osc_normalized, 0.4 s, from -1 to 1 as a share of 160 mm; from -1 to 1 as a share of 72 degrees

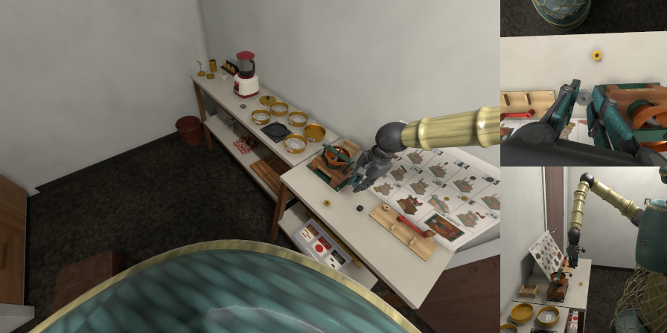R 663 -152 141, 0 0 -100, 73 68 0, 23. Camera 119 33 731, 58 28 -77, 44 -90 0

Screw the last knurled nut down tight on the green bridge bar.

[0.419, 0.150, 0.331, -0.001, 0.001, 0.404, 0.99]
